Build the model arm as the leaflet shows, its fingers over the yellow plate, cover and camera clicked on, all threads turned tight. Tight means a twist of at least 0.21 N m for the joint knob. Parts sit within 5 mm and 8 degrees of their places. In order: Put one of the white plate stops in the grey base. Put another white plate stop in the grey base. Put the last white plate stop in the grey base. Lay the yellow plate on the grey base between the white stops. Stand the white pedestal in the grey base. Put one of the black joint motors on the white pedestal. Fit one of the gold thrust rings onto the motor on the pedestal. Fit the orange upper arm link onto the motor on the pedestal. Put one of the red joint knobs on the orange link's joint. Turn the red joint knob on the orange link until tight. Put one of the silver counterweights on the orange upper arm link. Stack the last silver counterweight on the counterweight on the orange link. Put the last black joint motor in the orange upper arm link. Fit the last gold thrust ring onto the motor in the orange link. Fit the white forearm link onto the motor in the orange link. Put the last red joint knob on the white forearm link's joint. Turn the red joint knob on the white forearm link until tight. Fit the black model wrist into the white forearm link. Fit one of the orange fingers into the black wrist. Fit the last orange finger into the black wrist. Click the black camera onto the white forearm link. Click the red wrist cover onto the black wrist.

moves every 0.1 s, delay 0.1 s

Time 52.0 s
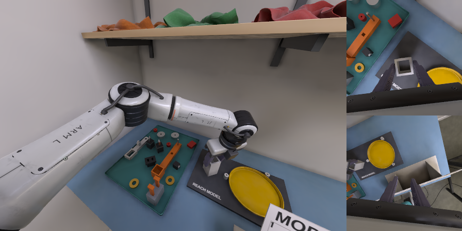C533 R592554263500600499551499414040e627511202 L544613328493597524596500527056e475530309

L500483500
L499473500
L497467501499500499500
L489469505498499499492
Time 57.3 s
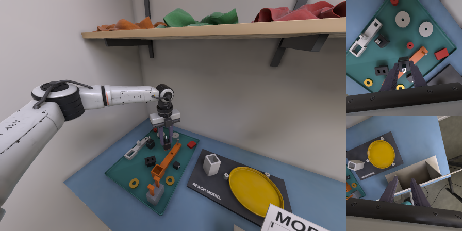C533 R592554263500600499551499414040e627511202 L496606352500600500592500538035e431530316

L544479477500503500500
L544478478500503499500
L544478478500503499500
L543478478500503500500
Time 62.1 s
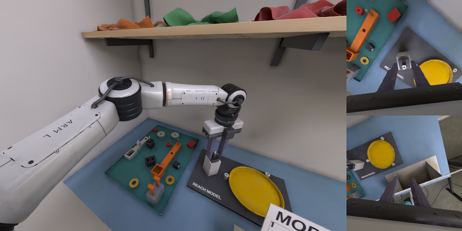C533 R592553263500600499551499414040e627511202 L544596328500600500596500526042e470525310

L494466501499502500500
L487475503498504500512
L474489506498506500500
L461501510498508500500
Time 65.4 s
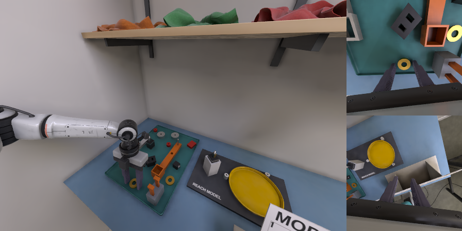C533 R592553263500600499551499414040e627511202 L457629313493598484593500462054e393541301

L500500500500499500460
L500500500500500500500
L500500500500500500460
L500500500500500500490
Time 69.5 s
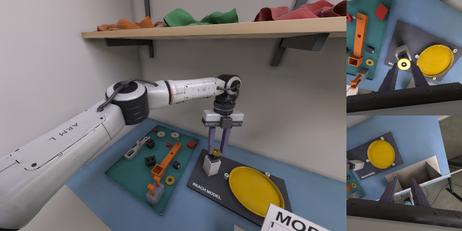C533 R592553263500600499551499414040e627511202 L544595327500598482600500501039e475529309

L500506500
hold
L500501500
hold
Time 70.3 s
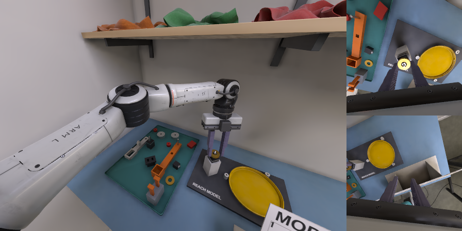C533 R592553263500600499551499414040e627511202 L544599327500598482600500501039e475531309

L500509500
L500505500
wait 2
L500501500500500500510
L500501500500500500509
hold
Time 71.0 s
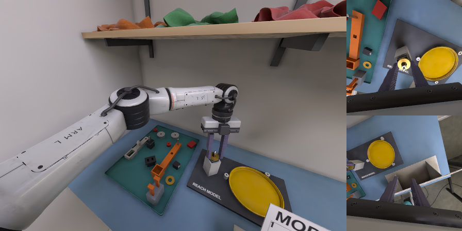C533 R592553263500600500551499414040e627511202 L544602327500598482600500501039e475533310

hold
hold
hold
L500493500
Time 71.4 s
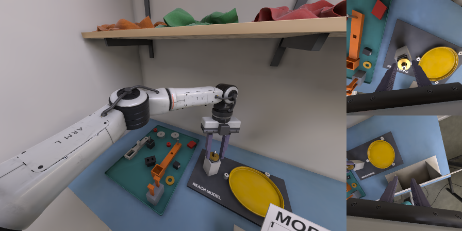C533 R592553263500600499551499414040e627511202 L544602327500598482600500501048e475533310

L500481500
L497472501501502500500
L493468503502506500500
L486475507503508500497
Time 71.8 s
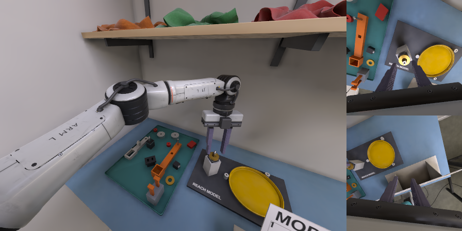C533 R592553263500600499551499414040e627511202 L543593327500599483600500499048e474529309

L478489511502508500500
L469505514502509500500e471496510
L463519517503510500500
L460527518503512499500
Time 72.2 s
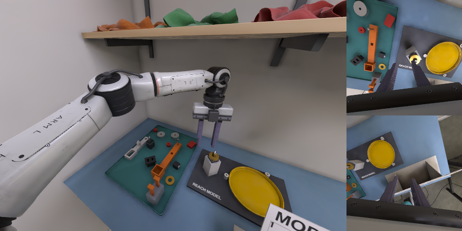C533 R592553263500600500551500414040e627511202 L532591333498599488599500485045e465525312

L459531519503512499500
L459531519504512500500
L460531518504512499500
L461532518504513499500
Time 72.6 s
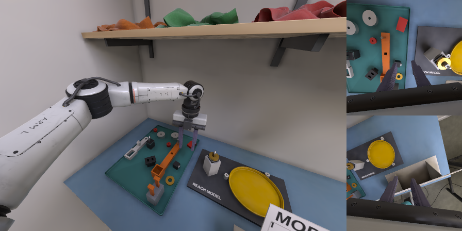C533 R592554263500600500551500414040e627511202 L514604341498600494594500467045e448530317

L462534518504513499500
L469532514503510499500
L480527509502506499500
L491518505501504500500
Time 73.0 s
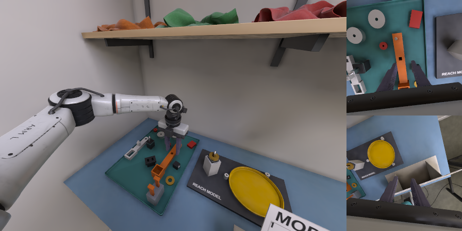C533 R592553263500600500551500414040e627511202 L498620348500600500587500450045e432538317

L497508501
L500501500
hold
hold
hold
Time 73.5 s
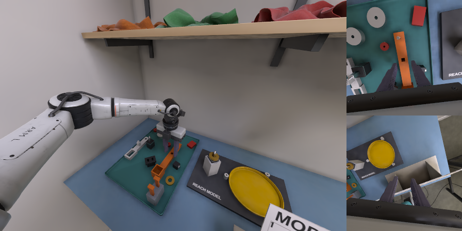C533 R592554263500600499551499414040e627511202 L497622349499600500586500449045e431539317

L500508501
L499515501500499499500
L499518500
L499515500e501502500
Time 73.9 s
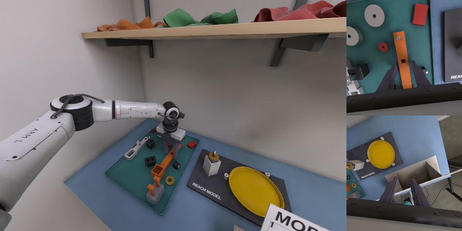C533 R592554263500600499551499414040e627511202 L497626349500600500586500450045e431541317

L500509500e501499500
Le501500500
L500500500
L500500500500500500460
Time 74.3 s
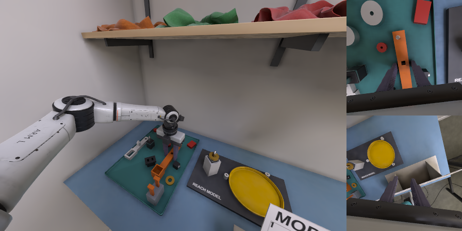C533 R592554263500600500551499414040e627511202 L497629349500600500586500450045e432542317

L500501500500500500460
L500500500500500500460
hold
hold
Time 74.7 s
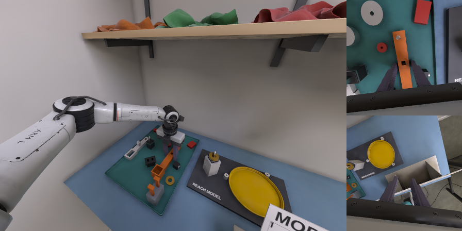C533 R592554263500600499551499414040e627511202 L497630349500600500586500450040e432542317

L500500500500500500468
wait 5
L500488500500499500500
L501475499500496500500
L505465493500483500500
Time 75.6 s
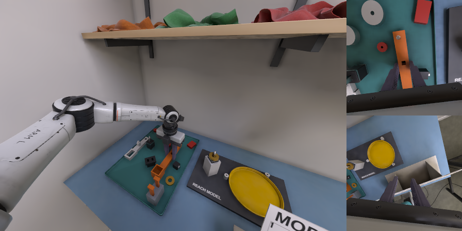C533 R592554263500600499551499414040e627511202 L497628349500600500587500450032e432541317

L509462486500470500500
L514466479500464500500
L518472473499463500500
L522476471499463500500
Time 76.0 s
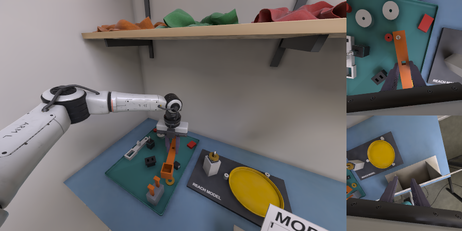C533 R592554263500600499551499414040e627511202 L501613343500600501599500488032e431534317

L524476472499463500500
L526476475500463500500e519481498
L528476479500463500500
L531476484499463500500
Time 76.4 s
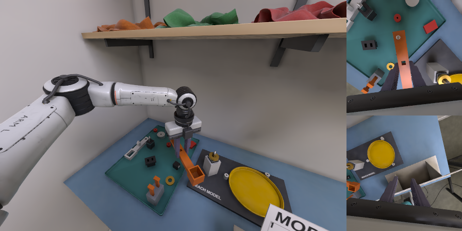C533 R592554263500600499551499414040e627511202 L511603331500600501590500544032e438526316

L533475489499463499500
L535475494500464499500
L536476498500464500500
L537478502500463500500
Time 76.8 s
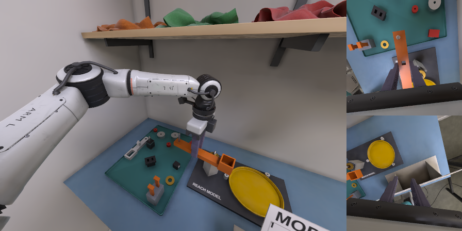C533 R592553263500600499551499414040e627511202 L526592326500600500551500586032e452520314

L536481506501464499500
L533491507501467499500
L529503507501470499500
L518514505501477499500
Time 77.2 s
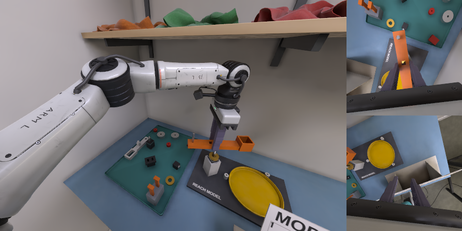C533 R592553263500600499551499414040e627511202 L543585328499600499493501600032e473519307

L508518503501485499500
L502512501500492499500
hold
hold
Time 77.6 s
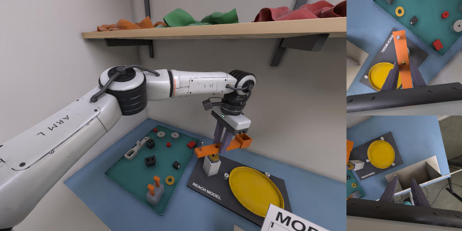C533 R592553263500600499551499414040e627511202 L547591329500600500472500596032e475521307

hold
L500506501
L500513501
L500512500500500499500
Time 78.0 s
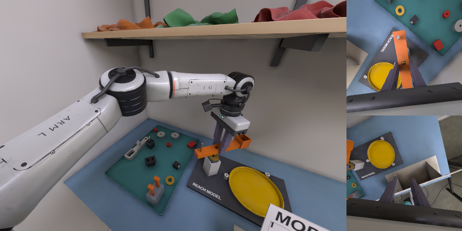C533 R592554263500600499551499414040e627511202 L547593329500600500473500596032e475522307

L500506500
L500503500
L500504500
L500506500
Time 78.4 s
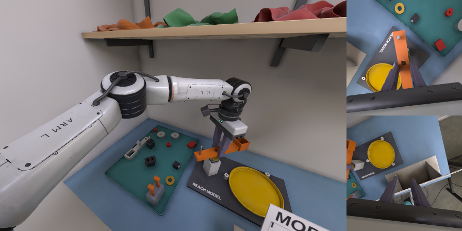C533 R592554263500600499551499414040e627511202 L547597329501600500472500596032e474524308

L500506500e500500500
L500505500e500499500
L500504500
L500503499
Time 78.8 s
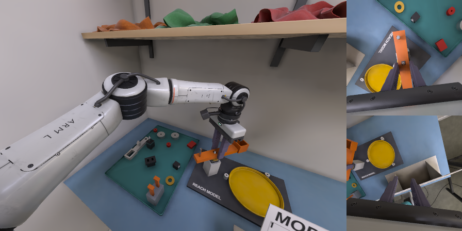C533 R592554263500600500551499414040e627511202 L547600329501600500473500596032e474525308

hold
hold
L500502500500500500510
L500502500500500500508
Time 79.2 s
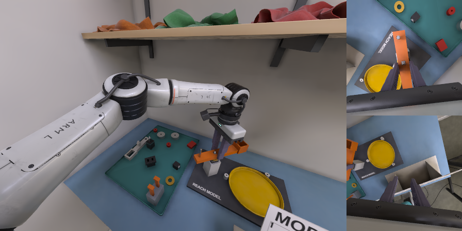C533 R592554263500600499551499414040e627511202 L547600329500600500473500596032e474525308

hold
hold
L499493500
L500481500
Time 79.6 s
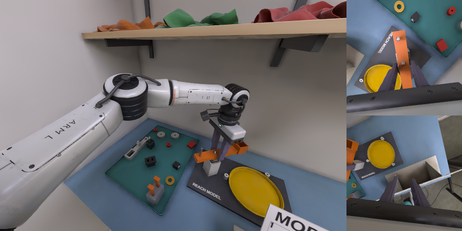C533 R592554263500600499551499414040e627511202 L547600329500600500473500596040e474525308

L497474502
L492474506500498500500
L483482513500496500500
L472496522500494500503
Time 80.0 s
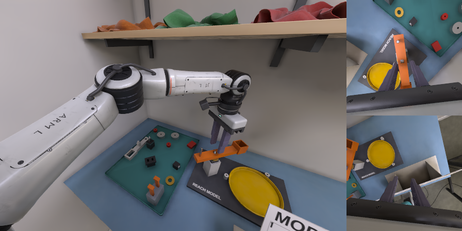C533 R592554263500600500551499414040e627511202 L544590331501600500471500596040e473521308

L463508528500493500500
L460516530500493500500
L459519531500493500500
L459520531500492500500
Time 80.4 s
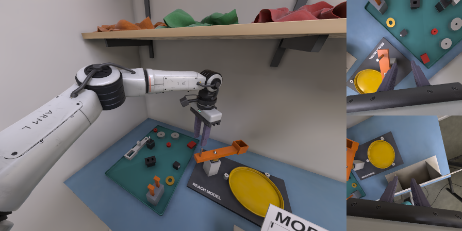C533 R592554263500600500551500414040e627511202 L528594343501600501461500592043e460521313

L459520531500492501500
L460520531500493501500
L460521530500493500500
L461522530500492500500
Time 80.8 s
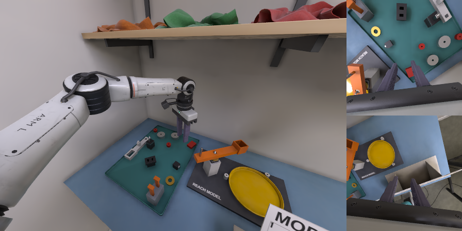C533 R592554263500600500551500414040e627511202 L507604359500600500449500586043e446528317

L465526527500492500500e487512502
L472530522500493500500
L481531515500495500500
L489528508501497501500
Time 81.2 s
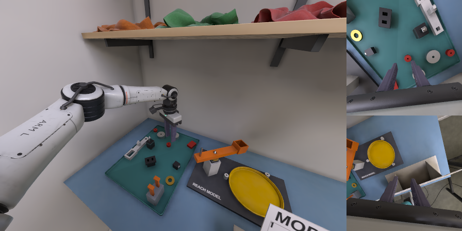C533 R592554263500600500551499414040e627511202 L496615368501600499441501581043e442532317

L496519503501498501500
L500507501
hold
L500500500
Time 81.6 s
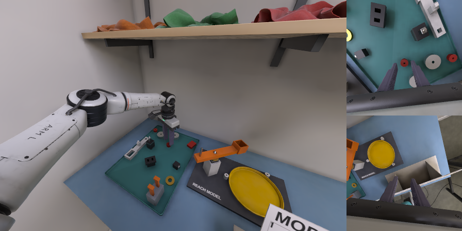C533 R592554263500600500551499414040e627511202 L494622370500600500439500579043e442537318

hold
L500504500
L500511500500499500500
L500516501
L501516501
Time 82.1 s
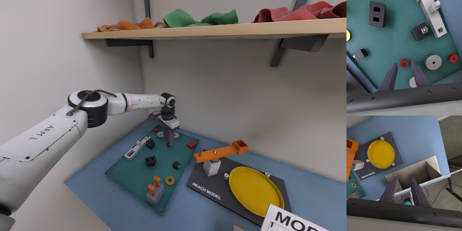C533 R592554263500600500551499414040e627511202 L494624370500600500438500579043e443538318

L501512500
hold
L500501500
L500500500500500499460
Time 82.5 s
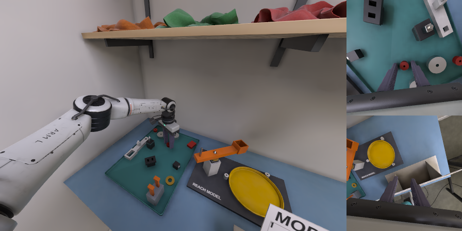C533 R592554263500600499551499414040e627511202 L494629370500600500438500579043e444541318

L500500500500500500460
L500500500500500500460
hold
L500500500500500500473
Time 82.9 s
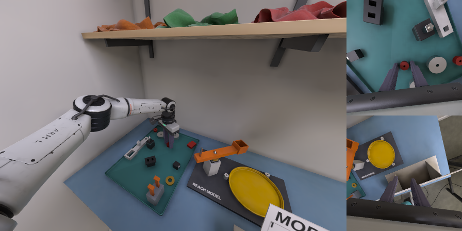C533 R592554263500600499551499414040e627511202 L494629370500600500438500579027e444541318

hold
hold
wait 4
L500490500
L501480499500498500500
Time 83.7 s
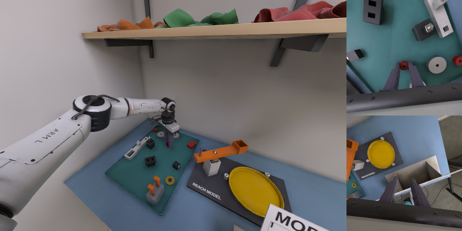C533 R592554263500600499551499414040e627511202 L494628370500600500438500579026e443540318

L509475493500487500500
L518475485500476500500
L524474480500469500500
L527475477499465500500
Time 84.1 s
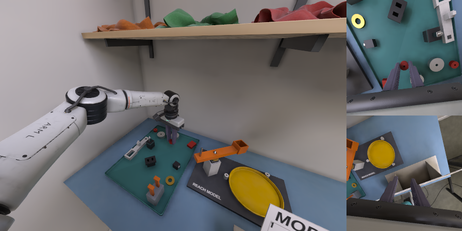C533 R592554263500600499551499414040e627511202 L499618365500600501420500560026e443535317

L529475476499464500500
L529476476499464500500e515479495
L529476476500464500500
L529475476500463500500
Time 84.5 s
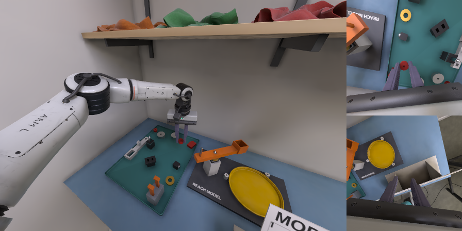C533 R592554263500600499551499414040e627511202 L512607355500600500400500509026e448526316

L529475476499463500500
L529476476499464499500
L529476476500464500500
L529476476500464500500
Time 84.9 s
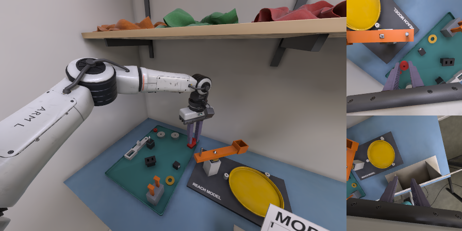C533 R592554263500600499551499414040e627511202 L525596344500600500411500455026e456518313

L529477476500463500500
L529479476499464500500
L528489477499467499500
L524500480500471499500
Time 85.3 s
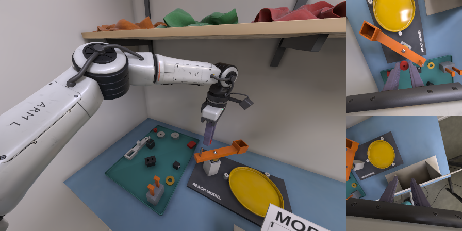C533 R592554263500600499551499414040e627511202 L539586332500600500453500412026e469511306

L515510487500479500500
L507515495500486500500
L502512499
hold
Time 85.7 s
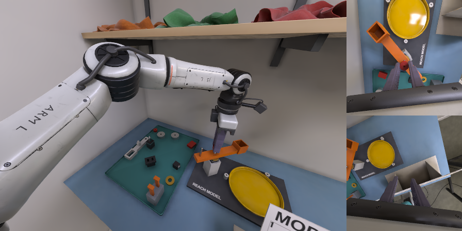C533 R592554263500600499551499414040e627511202 L544591328500600500475500403026e473512305

L500500500500500500500
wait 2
L500501499
L499502499
L499503500
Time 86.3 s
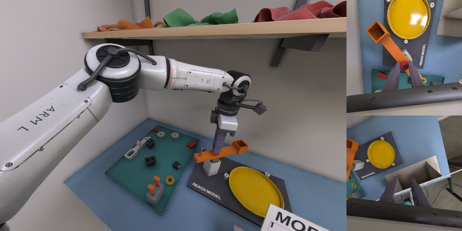C533 R592554263500600499551499414040e627511202 L544591328500600500475500403026e473512305

L500504500500499500500
L500505500
L500506500
L500506500
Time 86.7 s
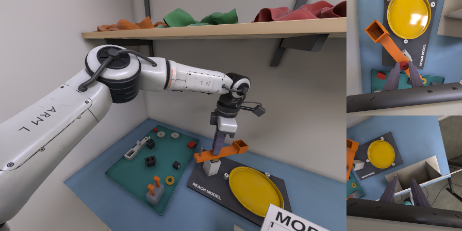C533 R592554263500600499551499414040e627511202 L544593328500600500476500403026e473513305

L500506500
hold
hold
hold
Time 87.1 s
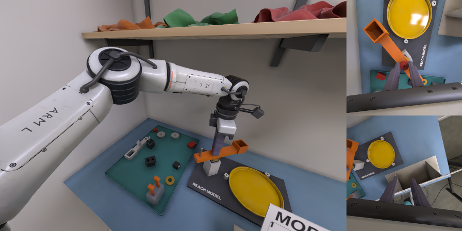C533 R592554263500600500551499414040e627511202 L544594328500600500476500403026e473514306

L500503500500523500500
L500503500500545500500
L500503499500551500500
L500503499500552500500
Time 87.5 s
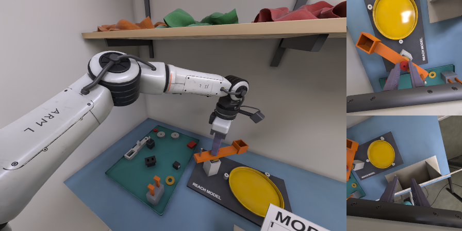C533 R592554263500600500551499414040e627511202 L544594328500600500430500429026e472516307

L500503499500552500500
L500503499500552500500
L500503499500552500500e499504502
L500503499500553500500
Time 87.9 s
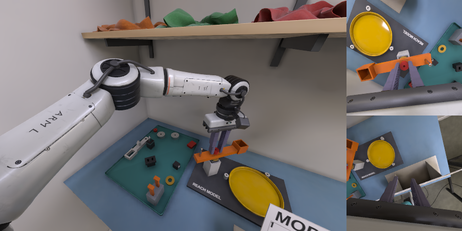C533 R592554263500600500551499414040e627511202 L544594328500600500401500490026e472518308

L500503499500553500500
L500503499499552500500
L499503499499552500500
L499502499500552500500
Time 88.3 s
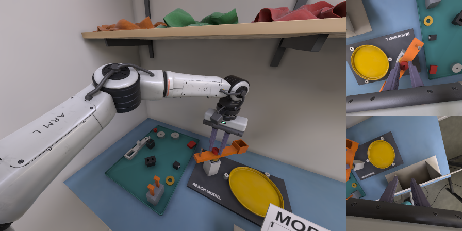C533 R592554263500600500551499414040e627511202 L544594328500600500430500571026e471521309

L499502499500552500500
L499502499499552501500
L499502500499553501500
L499502499500553500500
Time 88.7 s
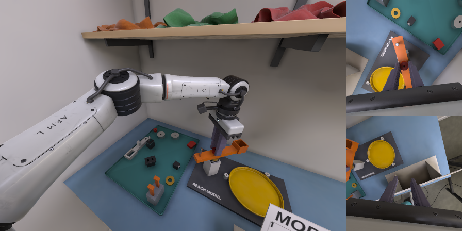C533 R592554263500600500551499414040e627511202 L544594328500600500502500600026e471524310

L499502500500552500500
L499502500500552501500
L499502500500552501504
L499502500500552500500
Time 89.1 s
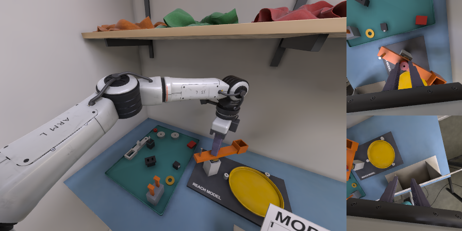C533 R592554263500600500551499414040e627511202 L544595328500600500566500575026e470525310

L499502500500552500500e500502501
L499502500500552500500
L500502500501552500500
L500502500501553500500
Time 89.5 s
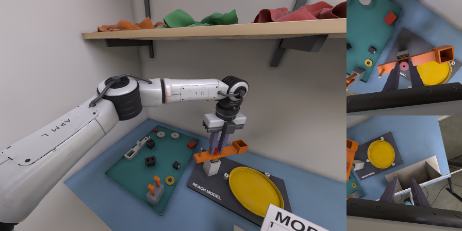C533 R592554263500600500551499414040e627511202 L544595328501600500600499506026e470527311

L500502500500553500500
L500502500500552501511
L500502500500552501500
L500500500500548500500
